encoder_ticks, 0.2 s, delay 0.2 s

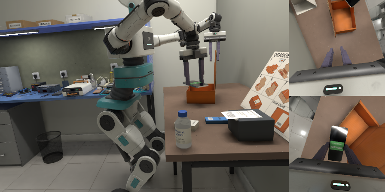R joints 118 30 -116 112 -72 70 -49, 408 -106 117, 3 2 -100, 84 54 4, 66. L joints 97 45 -81 86 -73 95 -45, 505 198 203, -2 -27 -96, -100 -1 2, 30. Torso joints 272. Base. Camera 492 -1135 303, -32 92 -23, 95 31 -8
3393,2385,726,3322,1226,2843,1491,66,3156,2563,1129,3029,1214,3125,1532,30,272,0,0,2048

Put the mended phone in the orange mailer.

3385,2198,726,3224,1253,2799,1879,60,3156,2563,1129,3029,1215,3124,1532,30,271,0,0,2048
